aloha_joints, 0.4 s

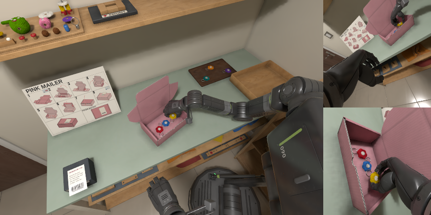R joints 11 22 -6 113 9 -85 5, 456 -299 875, 0 -21 -98, 100 6 -1, 37, tips 16 21 125, 21 73 126, 4 72 126, -13 67 122, -27 69 109. L joints 60 55 -69 122 63 -51 16, 421 115 983, 9 -11 -99, -64 76 -14, 40, tips 15 -20 124, 21 -74 125, 4 -75 126, -12 -75 121, -28 -76 110. Torso joints 354. Base. Camera 387 203 1640, 15 -58 -80, -98 -20 -4
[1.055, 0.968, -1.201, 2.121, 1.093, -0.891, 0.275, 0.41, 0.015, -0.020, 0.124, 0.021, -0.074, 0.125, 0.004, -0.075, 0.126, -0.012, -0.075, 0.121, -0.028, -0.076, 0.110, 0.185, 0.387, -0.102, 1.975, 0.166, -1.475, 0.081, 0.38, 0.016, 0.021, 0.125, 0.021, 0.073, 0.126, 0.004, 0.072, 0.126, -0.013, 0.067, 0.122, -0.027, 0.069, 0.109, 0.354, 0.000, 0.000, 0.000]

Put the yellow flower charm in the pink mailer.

[1.055, 0.967, -1.201, 2.120, 1.093, -0.891, 0.275, 0.42, 0.015, -0.019, 0.124, 0.021, -0.074, 0.125, 0.004, -0.074, 0.125, -0.012, -0.075, 0.121, -0.028, -0.077, 0.110, 0.133, 0.372, -0.115, 1.903, 0.131, -1.356, 0.091, 0.23, 0.016, 0.029, 0.124, 0.021, 0.069, 0.125, 0.004, 0.069, 0.125, -0.013, 0.067, 0.122, -0.027, 0.069, 0.109, 0.354, 0.000, 0.000, 0.000]
